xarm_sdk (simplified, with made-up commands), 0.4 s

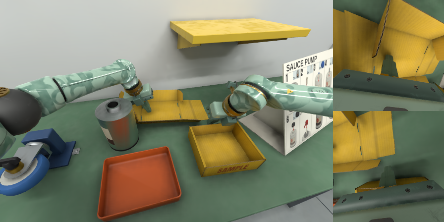R 544 -205 37, 39 21 -89, 10 -98 -19, 0. L 663 42 15, 12 -33 -94, -2 -95 33, 0. Base. Camera 195 -6 412, 75 -5 -66, -7 -100 0
right.set_servo_cartesian([544.5, -205.4, 36.8, -168.3, -24.0, 1.1])
right.set_gripper_position(0)
left.set_servo_cartesian([662.6, 42.4, 15.3, 160.8, -7.0, 1.1])
left.set_gripper_position(0)
base.move(0.0, 0.0, 0.0)

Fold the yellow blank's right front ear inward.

right.set_servo_cartesian([541.0, -170.6, 35.8, -168.3, -24.0, 0.6])
left.set_servo_cartesian([663.2, 43.0, 5.7, 161.1, -6.8, 1.0])
left.set_gripper_position(1)
base.move(0.0, 0.1, 0.0)
